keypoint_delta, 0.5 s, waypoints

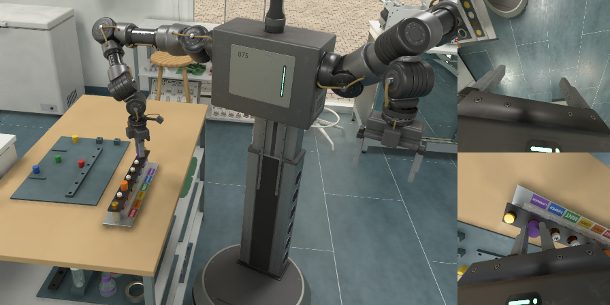R -308 886 1421, 0 100 0, 52 0 -85, 23. L 368 510 790, 0 100 0, 89 0 -46, 110. Base. Camera 990, 2 52 85, 100 -4 0

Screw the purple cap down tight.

R500500500499500516500500483 L500500500 B500500500
